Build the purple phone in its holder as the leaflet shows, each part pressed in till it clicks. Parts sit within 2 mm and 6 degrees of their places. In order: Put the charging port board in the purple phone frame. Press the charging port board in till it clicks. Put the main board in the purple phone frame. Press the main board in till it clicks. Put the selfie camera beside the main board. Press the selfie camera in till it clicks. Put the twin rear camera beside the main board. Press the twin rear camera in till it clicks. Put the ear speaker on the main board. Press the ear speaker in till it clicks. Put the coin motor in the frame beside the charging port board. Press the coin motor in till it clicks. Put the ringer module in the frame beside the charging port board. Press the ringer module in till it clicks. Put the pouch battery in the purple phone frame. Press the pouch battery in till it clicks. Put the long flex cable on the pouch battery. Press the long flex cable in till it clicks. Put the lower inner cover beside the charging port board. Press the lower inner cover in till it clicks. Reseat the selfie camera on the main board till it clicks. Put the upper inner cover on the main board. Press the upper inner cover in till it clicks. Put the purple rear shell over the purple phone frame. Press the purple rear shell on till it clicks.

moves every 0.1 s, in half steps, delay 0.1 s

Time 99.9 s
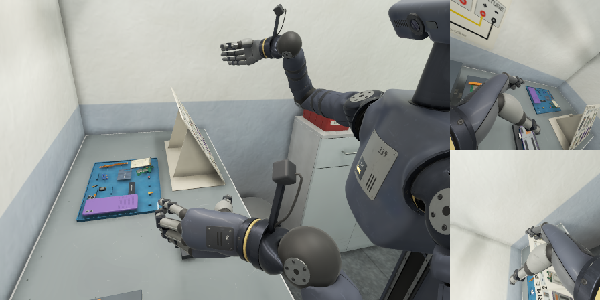C526 R501524488401511500502523597096t515488623i521606624m504606625r487607622l472604602e584567509 L492575346476532591597501525096t515512623i521394624m504394625r487393622l472396602e569616266

hold
R500496500 L500496500
R500484500e500484500 L500484500e500484500
R500468500e502466500 L500468500e502466500
R502454500e500456500 L500456500e500456500
R502446500e492454498 L502448500e492454498
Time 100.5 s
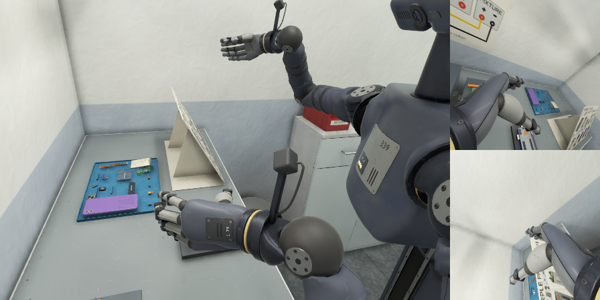C526 R501517488401511500502523597096t515488623i521606624m504606625r487607622l472604602e583561509 L492568346476532591597501525096t515512623i521394624m504394625r487393622l472396602e569610266

R500450500e490458498 L500448500e490454498
R498460498e498460500 L500458500e498458500
R500460500e500460500 L500462500e502460500
R502458500e500460500 L502460500e500460500
R502462500e502460500 L500460500e500462500
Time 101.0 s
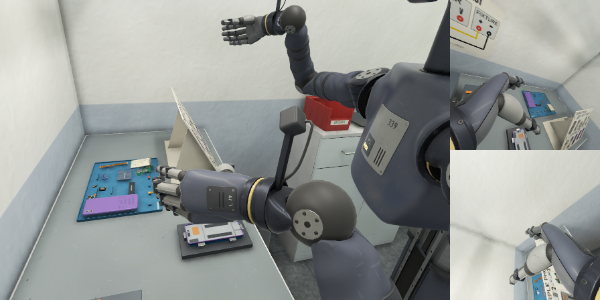C526 R501505488401511500502523597096t515488623i521606624m504606625r487607622l472604602e582549508 L492556346476532591597501525096t515512623i521394624m504394625r487393622l472396602e567598266

R500464500e502460500 L500462500e502462502
R498466500e506462502 L500466500e508462502
R500476500e512466502 L500478500e514470502
hold
hold
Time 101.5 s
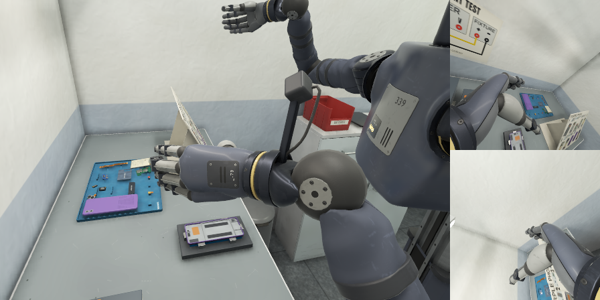C526 R501498488401511500502523597096t515488623i521606624m504606625r487607622l472604602e584540509 L492549346476532591597501525096t515512623i521394624m504394625r487393622l472396602e569590266

hold
hold
hold
hold
Ri499500500m500490500r500497501
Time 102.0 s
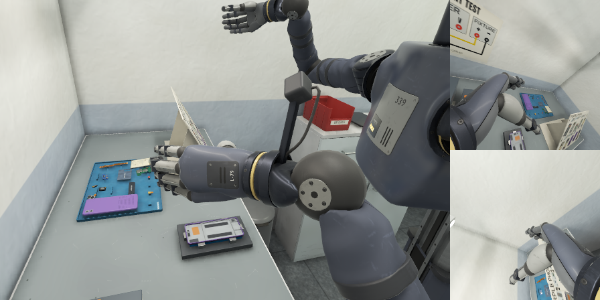C526 R501498488401511500502523597096t515488623i521606624m504606625r487607622l472604602e584541509 L492549346476532591597501525096t515512623i521394624m504394625r487393622l472396602e569590266

Ri497500500m500466493r500476499l501488505
Ri495500500m501445471r501442481l505457504
Ri495500500m502450457r502439455l507437481
Rm502472461r502460450l505449457
Rl503476457
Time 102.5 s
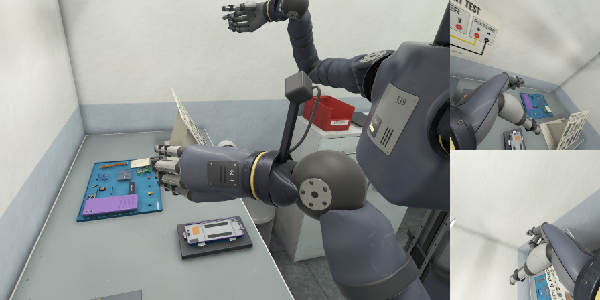C526 R501498488401511500502523597072t515488623i516605624m506546586r489541583l478541587e584541509 L492549346476532591597501525096t515512623i521394624m504394625r487393622l472396602e569590266

Rm501498492r501499488
Rm500499494r501500497l501501491
Rr501500498
Rr500500498l500501497
R498496500504500504500r500500498
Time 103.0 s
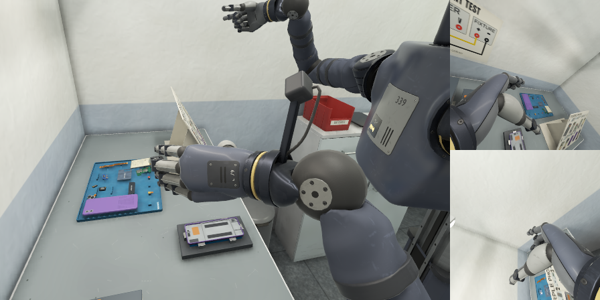C526 R501498488401511500502523597072t515488623i515605624m506543574r490539569l479539561e584541509 L492549346476532591597501525096t515512623i521394624m504394625r487393622l472396602e569590266

R494490502508498508500r500500498
R492484504512498510500r500500498e504512500
R492478506518498514500e508514500
R490476506524498515500r500501499e512516500
R494468504533498519500e520516501
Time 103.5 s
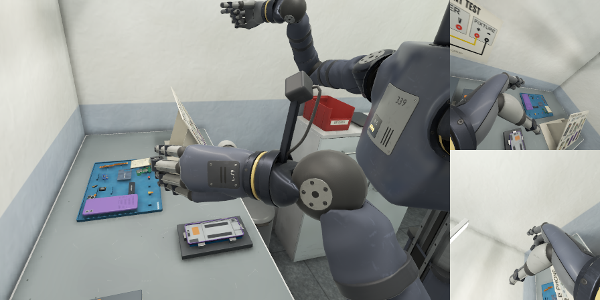C526 R499492489400501499499509600071t515488623i515605624m506543574r490540567l479539560e586543509 L492549346476532591597501525096t515512623i521394624m504394625r487393622l472396602e569590266

R496464500539498521500e522518501
R500462494547498521500e526518501
R502462484555498521500e528518501
R505466474563498520500e534518501
R507472460568498518500e534516501
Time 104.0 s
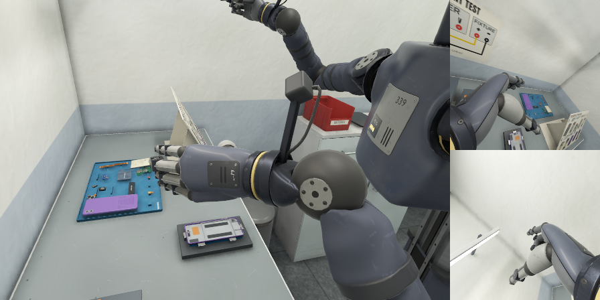C526 R499482486402484492499462592071t515488623i515605624m506543574r490540567l479539560e594548509 L492549346476532591597501525096t515512623i521394624m504394625r487393622l472396602e569590266

R509482446576500514500e532514499
R510496434582500510500e536512499
R508514422586500506500e536510499
R504534414590500504500e534506499
R500556414592500500500e534504499
